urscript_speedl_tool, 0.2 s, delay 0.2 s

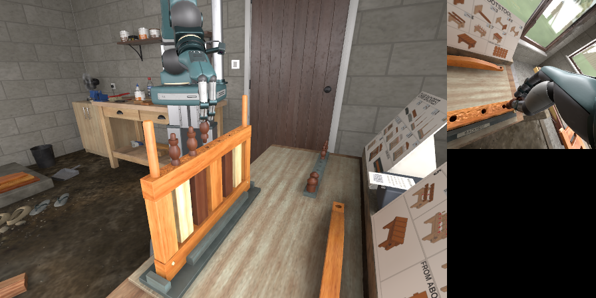R -41 94 478, 0 100 0, 27 0 -96, 9, tips 15 34 124, 21 56 125, 4 60 125. Base. Camera 1199, -1 34 94, 100 2 0

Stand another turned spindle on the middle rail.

speedl(in_tool([0.001, 0.001, 0.032, 0.00, 0.00, 0.00]), a=5)
rq_move(255)
set_thumb([0.000, 0.000, 0.000])
set_index([0.000, 0.000, 0.000])
set_middle([0.000, 0.000, 0.000])
set_base([0.000, 0.000, 0.00])
